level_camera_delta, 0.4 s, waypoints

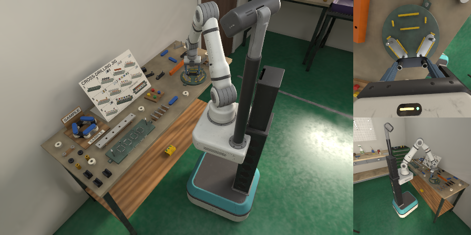R 27 1047 1347, -1 100 0, 99 1 -12, 77. Base. Camera 1136, -6 75 66, 100 8 0

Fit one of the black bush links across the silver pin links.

R499515499500500499491 B500500500
